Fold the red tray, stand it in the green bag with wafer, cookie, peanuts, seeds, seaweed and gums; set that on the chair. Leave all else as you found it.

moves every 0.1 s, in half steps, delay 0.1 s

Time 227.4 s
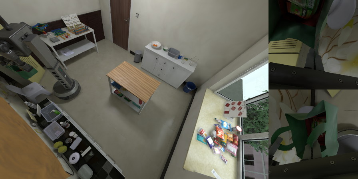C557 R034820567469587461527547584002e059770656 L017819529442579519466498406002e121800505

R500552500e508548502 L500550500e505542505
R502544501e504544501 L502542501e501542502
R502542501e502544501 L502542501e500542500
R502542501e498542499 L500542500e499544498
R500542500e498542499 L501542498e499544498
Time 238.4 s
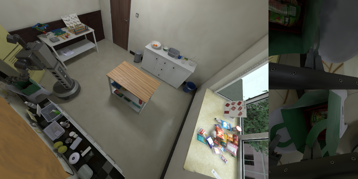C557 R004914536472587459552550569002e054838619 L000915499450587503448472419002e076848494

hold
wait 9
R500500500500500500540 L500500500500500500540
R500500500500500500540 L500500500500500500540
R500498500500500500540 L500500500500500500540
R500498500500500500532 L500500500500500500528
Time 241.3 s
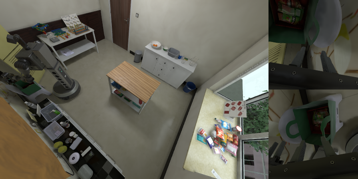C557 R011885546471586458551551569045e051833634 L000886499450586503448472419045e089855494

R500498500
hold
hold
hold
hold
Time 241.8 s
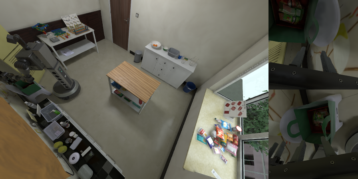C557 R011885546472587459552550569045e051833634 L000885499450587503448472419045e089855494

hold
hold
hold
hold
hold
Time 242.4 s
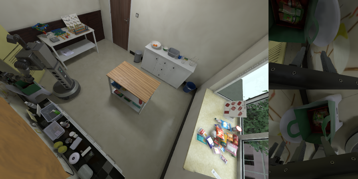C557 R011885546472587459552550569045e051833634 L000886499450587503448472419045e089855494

hold
hold
hold
hold
hold
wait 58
done
